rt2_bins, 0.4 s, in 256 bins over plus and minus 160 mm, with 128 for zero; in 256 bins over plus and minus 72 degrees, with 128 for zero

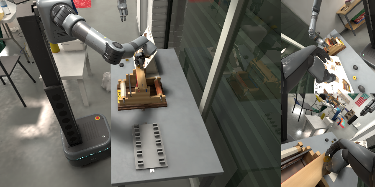R 492 -168 209, 0 -1 -100, -12 99 -1, 18, tips 16 30 123, 25 66 125, 6 64 124, -13 40 64. L 513 237 391, 7 -8 -99, 16 98 -7, 52, tips 17 -12 124, 27 -81 125, 6 -81 125, -13 -40 66. Base. Camera 43 -1276 1105, 27 66 -70, 93 -38 0

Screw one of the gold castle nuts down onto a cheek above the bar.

0 127 128 128 128 128 65 246 129 129 128 128 128 128 128 127 128 128 128 125 128 128 128 128 128 128 117 128 128 128 128 128 128 128 128 128 128 128 128 128 128 128
